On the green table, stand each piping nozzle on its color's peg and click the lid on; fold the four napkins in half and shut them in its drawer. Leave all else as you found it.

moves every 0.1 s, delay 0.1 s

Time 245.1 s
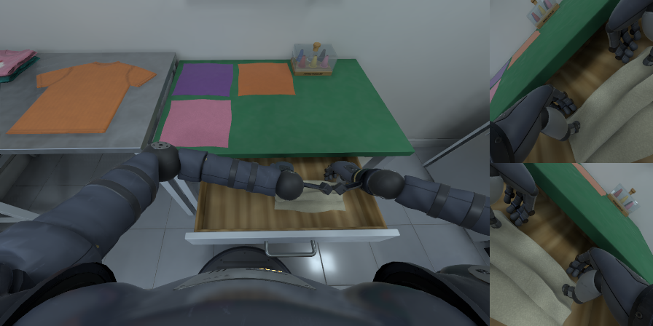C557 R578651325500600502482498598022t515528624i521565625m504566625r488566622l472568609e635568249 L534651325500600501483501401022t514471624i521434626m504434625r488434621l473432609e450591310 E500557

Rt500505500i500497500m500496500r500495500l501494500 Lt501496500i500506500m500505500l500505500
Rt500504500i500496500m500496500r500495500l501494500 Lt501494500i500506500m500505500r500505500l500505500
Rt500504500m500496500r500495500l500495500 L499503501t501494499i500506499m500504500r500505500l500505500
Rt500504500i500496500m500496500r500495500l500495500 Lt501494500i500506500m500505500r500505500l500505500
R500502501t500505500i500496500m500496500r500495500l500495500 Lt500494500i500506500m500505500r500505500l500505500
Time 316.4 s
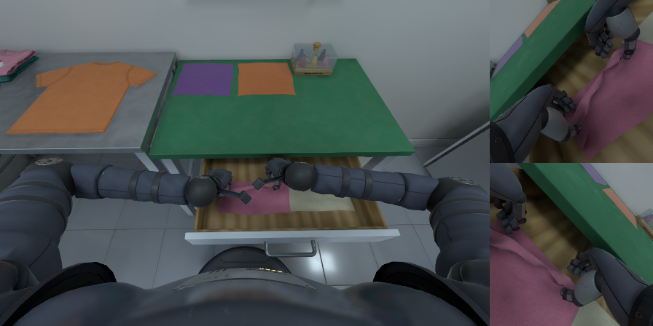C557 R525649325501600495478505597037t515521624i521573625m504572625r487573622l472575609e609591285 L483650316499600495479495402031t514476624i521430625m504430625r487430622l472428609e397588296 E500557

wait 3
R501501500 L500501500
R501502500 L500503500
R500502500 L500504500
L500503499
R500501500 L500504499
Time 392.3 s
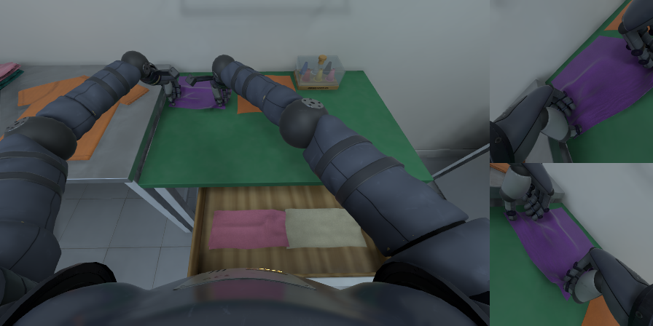C557 R474623403500600502470498595000t515532623i521546624m505545625r487547622l472549609e528565314 L429623408500600500483500401027t515478625i521432625m504441626r488437621l472438609e402570308 E500557

L500507500m500506499r500504500l500506500
L499506499t500496499m500501499r500504500
L499506498t502484497i500507499m500504498l501499500
L499505498t503469491i499515496m500506497
Lt505458482i499522492m501510495
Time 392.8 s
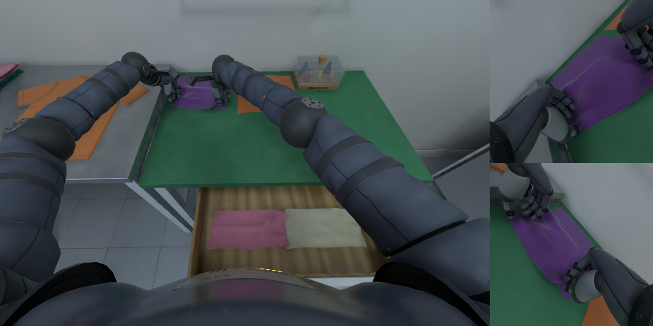C557 R474623403500600502470498595000t515532623i521546624m505545625r487547622l472549609e528565314 L429623407500600501483501401007t516465622i521437625m504447624r488443621l473442609e401570307 E500557

Lt504468485i499519493m501510496r500503500l500501500
Lt503478488m501510496r500504500l500503500
Lt502478488i499515494m500510496l500504500
Lt502477487i499517493m500512495r500504500l500504500
Lt502476487i500518493
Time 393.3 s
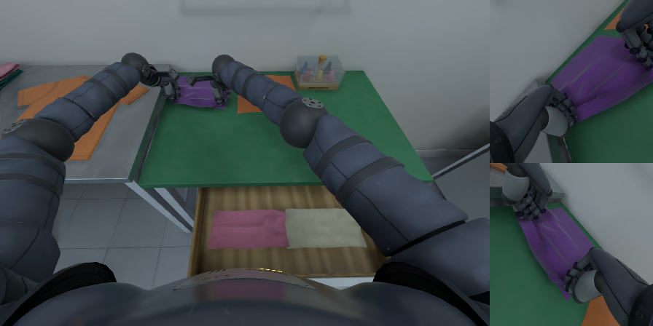C557 R474623403500600502470498595000t515532623i521546624m505545625r487547622l472549609e528565314 L429623407500600501483501401000t517454619i520441623m504451624r488447621l473446610e401570307 E500557

Li500519493m501511495r500503500l500503500
R500502500 L499502500t503475486m501511495r500502500
R500499500 L501500499t502475486i498520492m501509496r500503500l500503500
R500497499 L500497499t502474485i499521491m501509495
R500493498 L501494498t502474485m501509495r500502500l500502500
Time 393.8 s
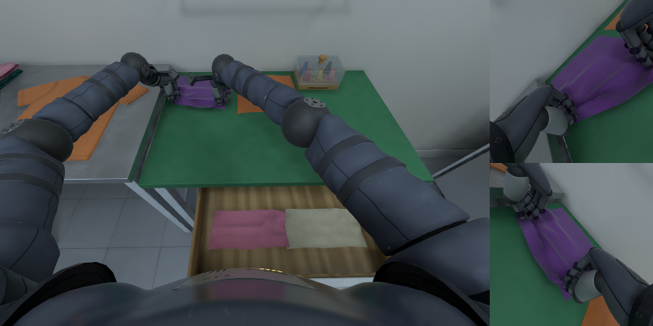C557 R474622402500600502470498595000t515533623i521546624m505545625r487547622l472549609e530565314 L429623406500600501483501401000t519451619i523441625m505459621r488452622l472450610e400570306 E500557

R500490497499501500500 L502489497i497523491m501505498
R501487497 L502487496t501476486
R500487496 L501486497r500501500
R500488496500501500500 L501487497t503477486i504524490
R500488496 L502488497
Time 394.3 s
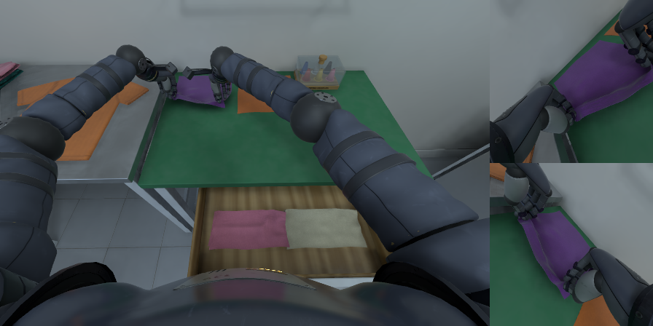C557 R474616401500600501471499596000t515533623i521546624m505545625r487547622l472549609e534564316 L430617405500600501483501401000t517449619i516440626m505461621r488453622l472451610e398568306 E500557

R501489497 L501489497500501500500
R500492498499500500500 L501492498t502477485i501525489
hold
hold
L500500500i496525489
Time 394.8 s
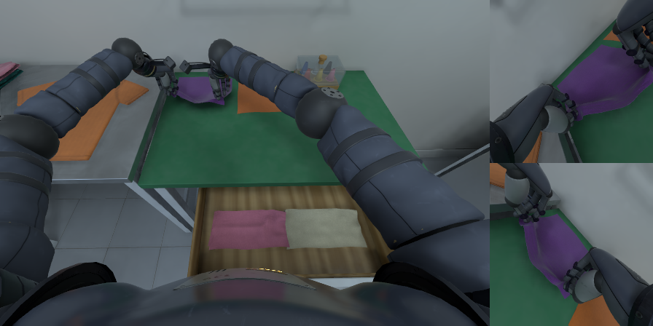C557 R474612400500600501471499596000t515533623i521546624m505545625r487547622l472549609e536562317 L430613404500600501483501402000t523450619i524440626m505464620r488453622l472451610e397566305 E500557

Lt498476485
hold
hold
L500499499
hold
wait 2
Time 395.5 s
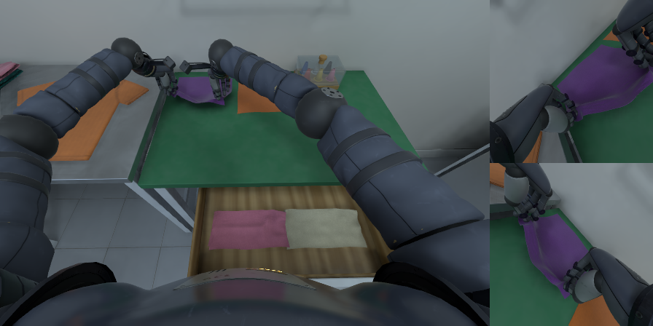C557 R474613400500600501471499596000t515533623i521546624m505545625r487547622l472549609e536562317 L430613404500600501483501402000t521449619i522440626m505464620r488453622l472451610e397566305 E500557

R501497499 L500497499
R501493498500501500500 L500494497
R502489497e507491503 L499491495
R502486495500501500500e508487505 L499488493
R502481494e511485504 L499484491500501500500
R503478492500501500500e512489504 L498482490
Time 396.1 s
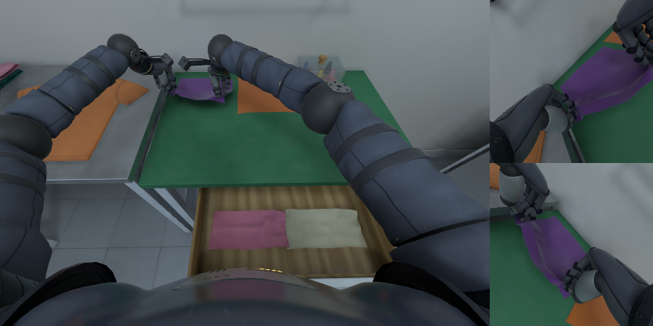C557 R475607398500600501473499596000t515533623i521546624m505545625r487547622l472549609e540557318 L430608401500600501482501402000t521449619i522440626m505464620r488453622l472451610e393564303 E500557

R504475489499502500500e514489503 L499479486499501500500
R504473485499502500500e516487503 L500477481
R504472480498501499500e516484503 L501477477497500500500
R504473477496500498500 L501478474495500501500
R505475475494500498500 L503479471495501501500
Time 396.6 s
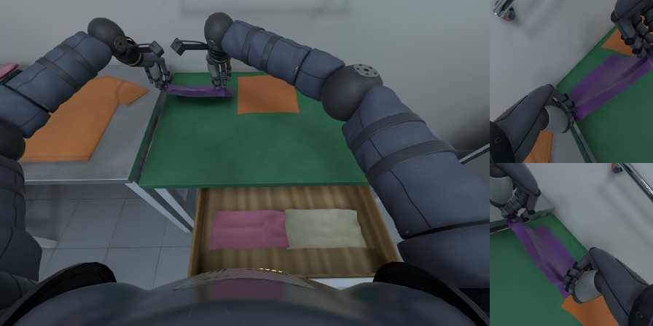C557 R476595391500600499475501597000t515533623i521546624m505545625r487547622l472549609e547551320 L429598393500600499481499402000t521449619i522440626m505464620r488453622l472451610e388560299 E500557

R504475473494500499500 L503479470495501501500e488486490
R505477472495500499500 L504480469495500501500
R505477471495500499500 L504481469495500500500
R505480471495500499500 L504483469495500500500
R505482470495500498500 L505485468494500501500
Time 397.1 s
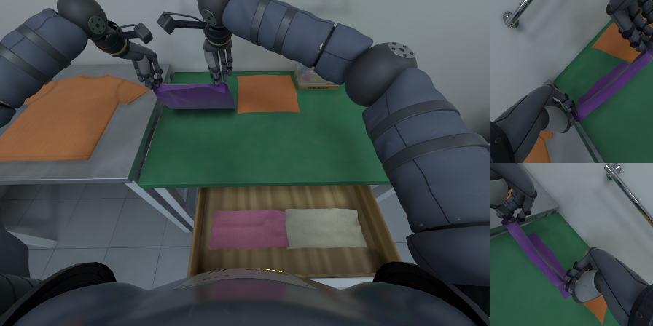C557 R479580374503599489476511596000t515533623i521546624m505545625r487547622l472549609e556543320 L431585374498599490481490402000t521449619i522440626m505464620r488453622l472451610e380554292 E500557

R505485469494500498500 L506487467494500501500
R506487468494500499500e510491499 L506489467494500501500
R507491466494500499500e511492499 L506491466494500501500
R507493465493500498500 L507493466493500501500
R506493466493499498500 L507494466493500501500
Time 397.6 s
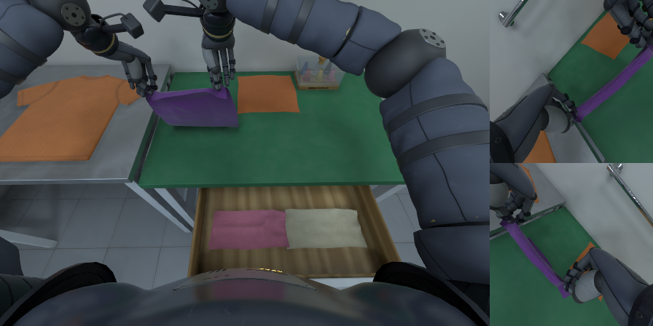C557 R482574356505598480476521595000t515533623i521546624m505545625r487547622l472549609e562540319 L434579355496598480481479404000t521449619i522440626m505464620r488453622l472451610e376551288 E500557

R506493466493499498500 L507494466493500501500
R506494466493500498500e508493498 L507495465493500501500
R506496466494500498500e507485497 L506496465493500501500
R504497467494500498500e507483496 L505498467493500501500
R503498469494500499500e505483496 L504499470494500501500
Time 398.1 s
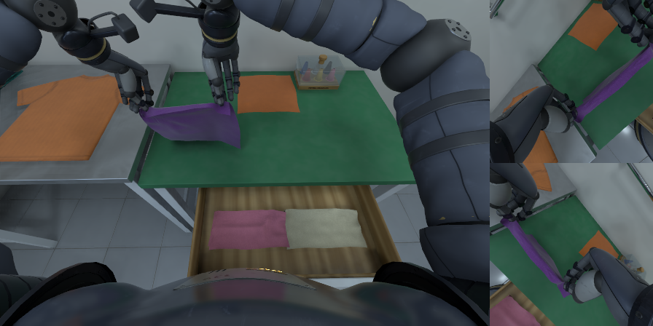C557 R485570336508595469477533592000t515533623i521547624m505545625r487547622l472549609e566534318 L437577336494595468482467407000t521448619i522440626m505464620r488453622l472451610e374549284 E500557

R503500473495500499500e504488497 L503500474495500501500
R502501477496500499500e501496499 L502500477495500501500i497526488
R502501482496500499500e499500500 L502501481496500501500
R501501486496500499500 L501501486497500500500
R501500490 L501500490497500500500
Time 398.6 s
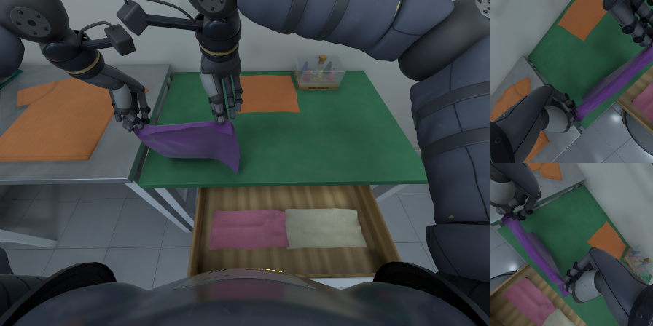C557 R486570324510592461478540589000t515533623i521547624m505545625r487547622l472549609e567531317 L438577323492592461483460410000t522448619i524440626m505464620r488453622l472451610e372549281 E500557

R501500493498499499500 L501500493
R501500496 L501500497
L500500499
hold
hold
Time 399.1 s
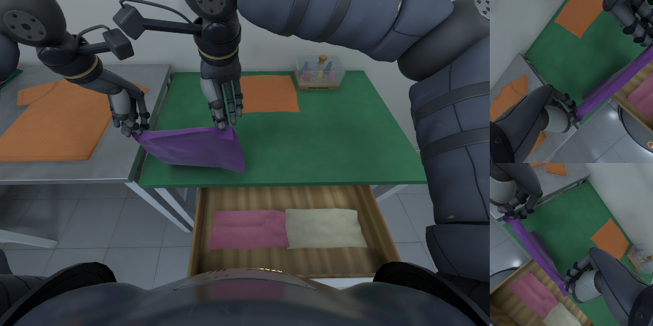C557 R487570320511590459478543588000t515533623i521547624m505545625r487547622l472549609e567531317 L439577320492591459483458411000t522449619i524440626m505464620r488453622l472451610e372549281 E500557

hold
hold
hold
hold
hold
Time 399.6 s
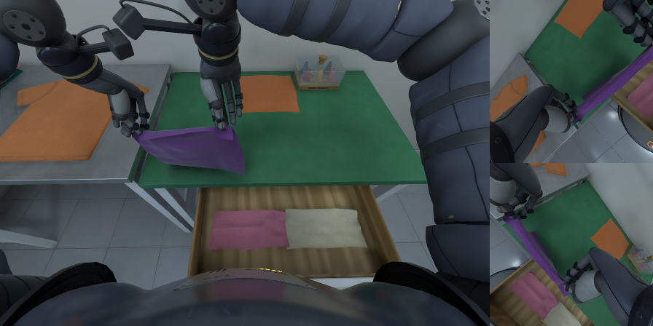C557 R487570320511590459478543588000t515533623i521547624m505545625r487547622l472549609e567531317 L439577320492591459483458411000t522449619i524440626m505464620r488453622l472451610e372549280 E500557

R500499500 L500498500
R500498500 L500495499
R500497500e502493498 L500493499
R500496500e502490497 L500492499
R500496501e502490497 L501489499
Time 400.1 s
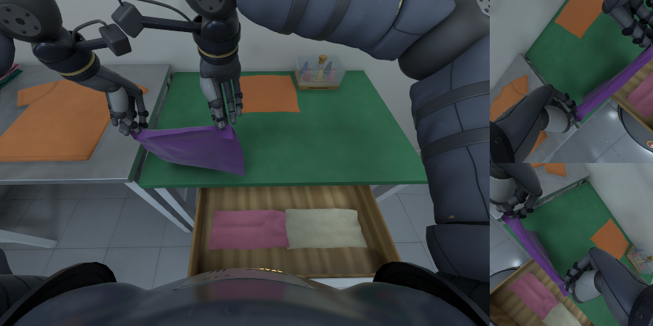C557 R487569320511590459478543588000t515533623i521547624m505545625r487547622l472549609e567529316 L439575320492591459483458411000t522449619i524440626m505464620r488453622l472451610e372548281 E500557

R500496501e502490497 L500488499
R500495501 L500488499
R500495501 L500488498
R500496500 L500490499
R500497500 L501492499
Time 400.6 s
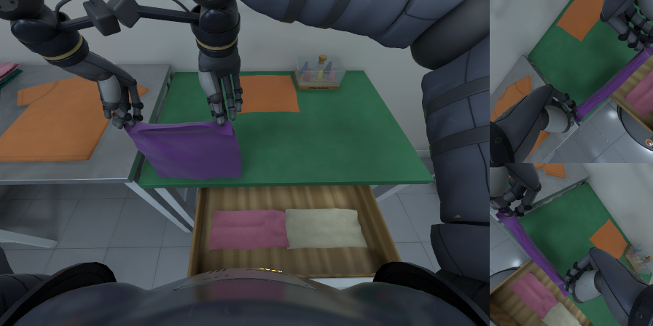C557 R487567321511590459478543588000t515533623i521547624m505545625r487547622l472549609e567525315 L439568319492591459483458411000t522449619i524440626m505464620r488453622l472451610e373545282 E500557

R500498500 L501494499
R500498500 L500495500
hold
hold
hold
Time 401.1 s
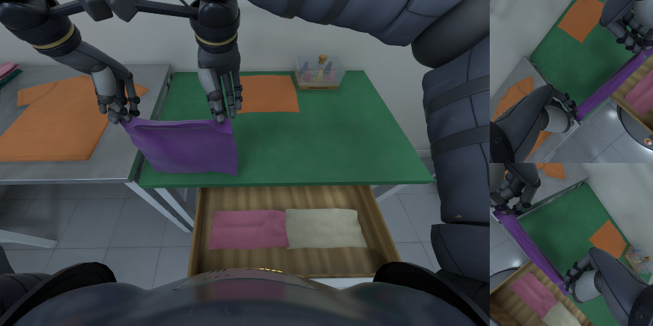C557 R487566321511590459478543588000t515533623i521547624m505545625r487547622l472549609e567525315 L439566319492591459483458411000t522449619i524440626m505464620r488453622l472451610e373545283 E500557

hold
hold
hold
hold
hold
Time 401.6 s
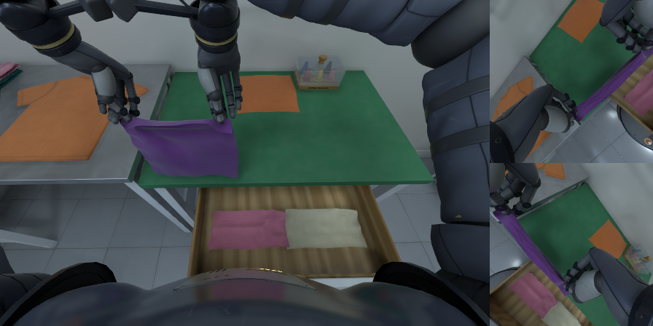C557 R487566321511590459478543588000t515533623i521547624m505545625r487547622l472549609e567525315 L439566319492591459483458411000t522449619i524440626m505464620r488453622l472451610e373545283 E500557

hold
hold
hold
hold
hold
